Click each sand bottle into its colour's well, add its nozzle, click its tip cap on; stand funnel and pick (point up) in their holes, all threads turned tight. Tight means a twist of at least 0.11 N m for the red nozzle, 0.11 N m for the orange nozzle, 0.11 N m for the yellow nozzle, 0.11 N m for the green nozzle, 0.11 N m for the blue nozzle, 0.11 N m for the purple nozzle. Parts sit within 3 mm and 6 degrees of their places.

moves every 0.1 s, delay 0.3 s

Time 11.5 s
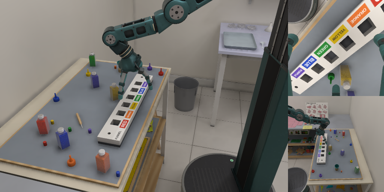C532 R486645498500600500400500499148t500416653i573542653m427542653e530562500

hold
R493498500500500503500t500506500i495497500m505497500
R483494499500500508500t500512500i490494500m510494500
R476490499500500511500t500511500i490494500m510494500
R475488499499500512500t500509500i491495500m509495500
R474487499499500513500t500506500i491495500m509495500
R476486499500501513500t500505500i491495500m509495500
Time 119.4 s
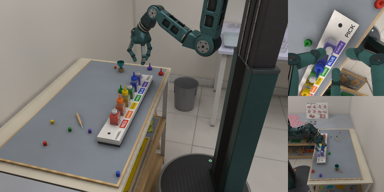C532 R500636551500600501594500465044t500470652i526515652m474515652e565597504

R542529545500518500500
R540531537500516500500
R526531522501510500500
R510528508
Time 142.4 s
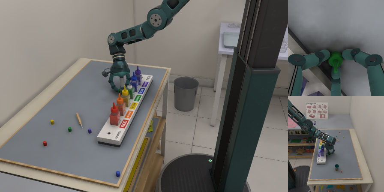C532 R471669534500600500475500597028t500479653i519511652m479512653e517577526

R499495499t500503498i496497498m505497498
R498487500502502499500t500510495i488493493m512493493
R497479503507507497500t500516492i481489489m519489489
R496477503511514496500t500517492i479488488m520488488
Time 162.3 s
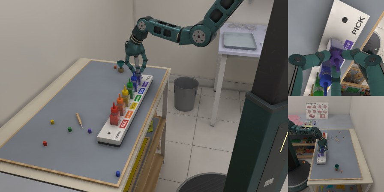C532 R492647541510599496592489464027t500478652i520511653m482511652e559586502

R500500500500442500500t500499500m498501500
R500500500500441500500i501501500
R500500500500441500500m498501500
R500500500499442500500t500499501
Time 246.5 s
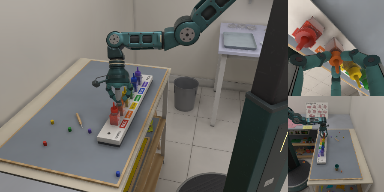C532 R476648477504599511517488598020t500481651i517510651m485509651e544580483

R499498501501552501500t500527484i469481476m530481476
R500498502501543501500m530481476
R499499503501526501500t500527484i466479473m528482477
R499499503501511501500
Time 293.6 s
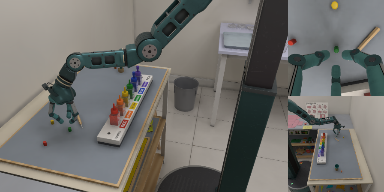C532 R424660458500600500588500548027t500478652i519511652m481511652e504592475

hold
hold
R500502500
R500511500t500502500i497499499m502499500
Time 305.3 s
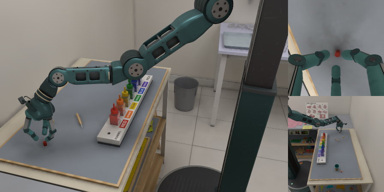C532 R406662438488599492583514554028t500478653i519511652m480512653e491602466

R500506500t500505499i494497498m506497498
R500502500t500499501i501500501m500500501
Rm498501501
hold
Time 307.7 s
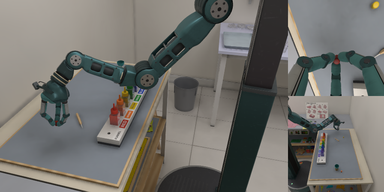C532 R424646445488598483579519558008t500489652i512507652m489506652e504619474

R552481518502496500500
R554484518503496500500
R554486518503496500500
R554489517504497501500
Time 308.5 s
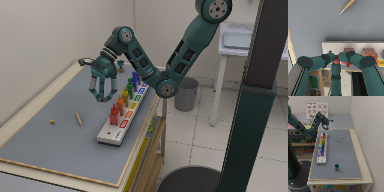C532 R466632460485598488572519566008t500489652i512507652m489506652e525633481

hold
hold
R500500500
R500501500
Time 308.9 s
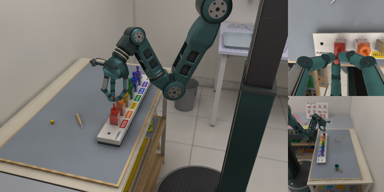C532 R471634461486598489572518567008t500489652i512507652m489506652e530635481

R500504499500500498500
R499508499501500497500
R499510499
R500510500
R501506500m508497496
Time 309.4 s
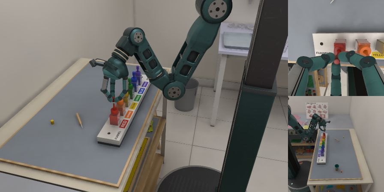C532 R471636461488599489572516567008t500489652i512507652m489506652e530635481

R500503501
hold
R500500500
R500500500t500508496i488494493m511495494
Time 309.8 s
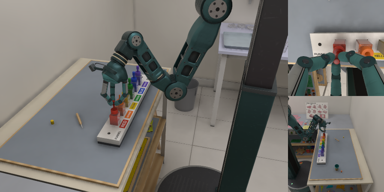C532 R471639461489599490572515567008t500489652i512507652m489506652e532636481

R500505500t500516491i479488486m520489487
R500510500t500524485i470483476m530484477
R500512500t500524485i470483476m530484476
R500513500m530484476
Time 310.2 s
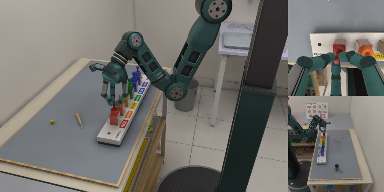C532 R471639461489599490572515567008t500489652i511507652m489506652e533636481

R499513500m528485478
R499513500t500523485m528484478
R499513500
hold
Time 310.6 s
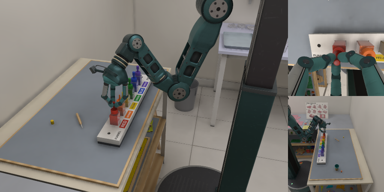C532 R471641461487599490572516567005t500491651i511506651m491505650e535636481

R499508500
R499504500
R499501500
R499499500
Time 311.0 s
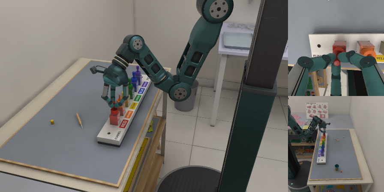C532 R471641461487599490572516567005t500491651i511506651m491505650e535636481

R499499500
hold
hold
R499498500
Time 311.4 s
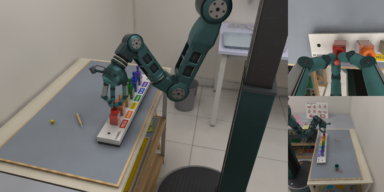C532 R471641461489599490572515567005t500491651i511506651m491505650e534636481

R499497500
hold
hold
R500498500t500512493i484491490m516491490
R500499500t500500499i499500500m501500500
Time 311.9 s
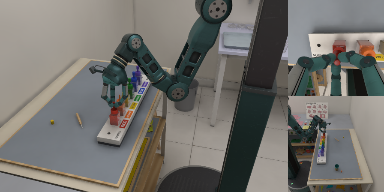C532 R471641461489599490572514567005t500491651i511506651m490506651e533636481

Rt500499500i501500500m499500500
R499498500t500499500i501501500m499500500
R499489500t500499499i501501499m499500499
R496480500t500498499i502501499m499501499
R475481499498502499500t500491500i507504500m493504499
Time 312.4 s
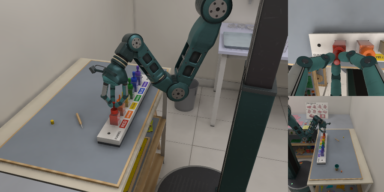C532 R471641461489599490572515567010t500489652i513507652m488507652e533636481

R452490497497504498500t500490501i506503501m493504501
R437500498497506497500
R433508499498507498500
R432515501498508499500t500499501
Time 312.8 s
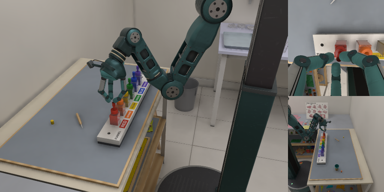C532 R465634460489599489574516566019t500483651i517510651m485509651e522631481

R433519504499509499500
R437522507500509499500
R441525510502508499500
R447527512503508500500
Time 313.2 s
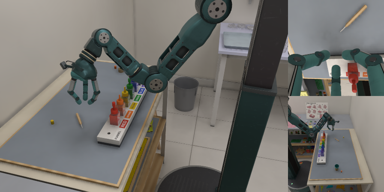C532 R437638460492599487580514558027t500478652i519511652m481511652e507622480

R453528515504508500500
R461529516505507500500
R469529517505506500500
R482527512504504500500
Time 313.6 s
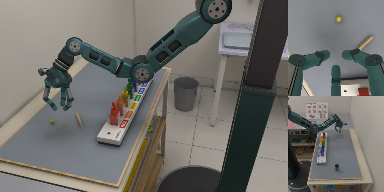C532 R414648464494599490587510548027t500478653i519511652m481511652e495610481

R492524507503503501500
R498515503
hold
hold
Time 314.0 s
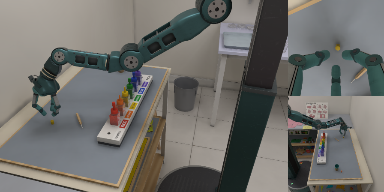C532 R403659470495600496590506542027t500478653i519511652m481511652e488601481

hold
R500511498t500502499
R500520497t500505498i496498498m504497498
R501520498t500501500i499500501m501499501
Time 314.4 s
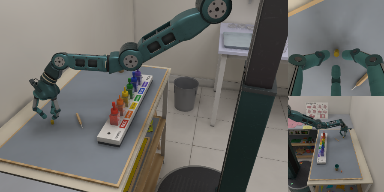C532 R403661471494600497591507542027t500478653i519511652m481511652e488601481

R500512500t500501500i499499500m501499500
R500506500t500504498i496497498m505497498
Rt500499500i500500501m500500501
Rt500498501m499501501
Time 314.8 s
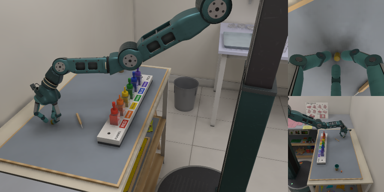C532 R403668470494600497591507542023t500481652i518510652m483510652e488600481

hold
Rt500501501i499499500m502499500
R500501501t500505500i495497500m504498500
hold
R500501500t500505500i495497500m504498500
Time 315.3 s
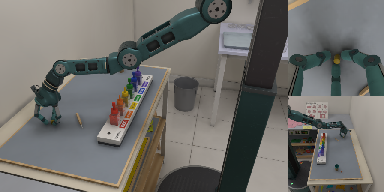C532 R403669470494600497591507542023t500480652i518510653m483510652e487600481

Rt500505500i495497500m504498500
Rt500505500i495497500m504498500
Rt500505500i499500500m500500499
Rt500502499i496497498m504498498
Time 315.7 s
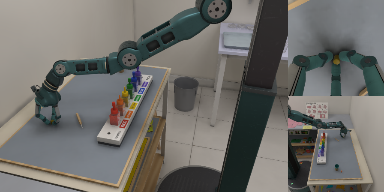C532 R403669470494600497591507542013t500486652i513507653m487508653e487600481

R500499500t500505497i491495495m508495496
R500490500t500505496i489494494m510494495
R500482500
R501485501
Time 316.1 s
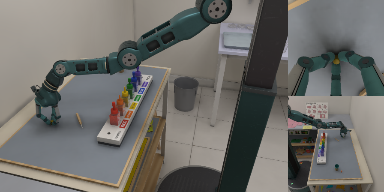C532 R403669470494600497591507542010t500488653i512507653m488507653e487600481

R501493501i491495495
hold
hold
hold
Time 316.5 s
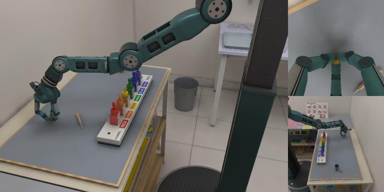C532 R403664470494600497591507542008t500488652i511506653m488507652e488602481

hold
R500498500
R500492500e500491500
R500485500e500484500
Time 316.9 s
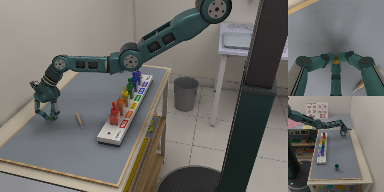C532 R403664470494600497591507542008t500488652i511506653m488507652e488601481

R500483500e500481500
R501489500e500488500
hold
hold
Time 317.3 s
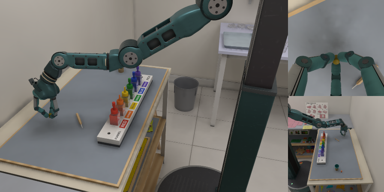C532 R403659470494600497591507542008t500488652i511506653m488507652e488596481

hold
hold
hold
R503496504499500500500
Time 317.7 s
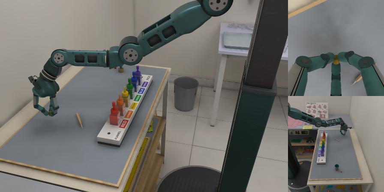C532 R403658470494600497591507542008t500488652i511506653m488507652e488595481

R508492509498500500500
R517487517497501500500
R526482522496501501500
R535478525496501501500
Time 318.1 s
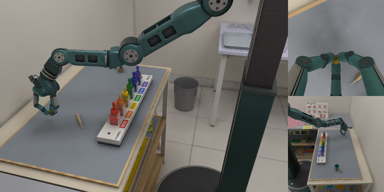C532 R404656472494600496591508541008t500488652i511506653m488507652e490598482

R542477523496501501500
R548478522
R552480520499500500500
R554481517
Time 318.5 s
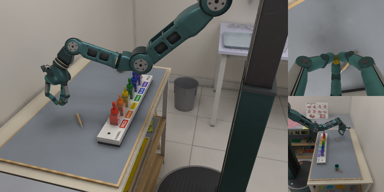C532 R417648481491599491591512539008t500488652i511506653m488507652e502611488

R556482514501500500500
R556484512
R557486510502500499500
R557487508502500499500
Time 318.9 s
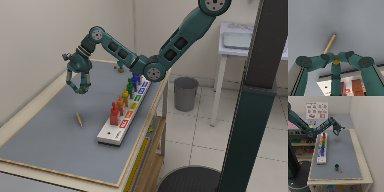C532 R439639488490599490591514539008t500488652i511506653m488507652e516621491

R558488507503500499500
R558489505504500499500
R555492503504501499500
R538500501
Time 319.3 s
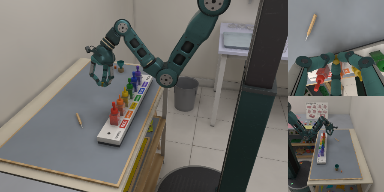C532 R463634492489599493591513539008t500488652i511506653m488507652e529628491

R519508501
R505509501
Rt500505498i490495494
R500501500500500499500
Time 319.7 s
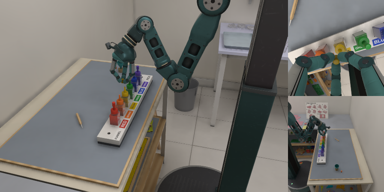C532 R479633493489599497591512539008t500488652i511506653m488507652e539631489

hold
R500500500500500499500
R499504500500500497500
R499509500500500496500
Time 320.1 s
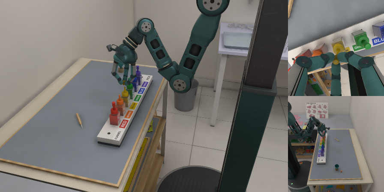C532 R480634493490599497592511539008t500488652i510506652m488507652e540631489

R500511500500500497500
R500510500
R500506500i491496495
hold
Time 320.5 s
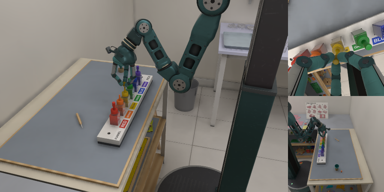C532 R480637493494600497592507539008t500488652i510506652m488507652e540631489

hold
R500506501t500508496i488494493m511493493
R500512501t500515492i478488486m521487486
R500514501t500524485i469483474m530482475
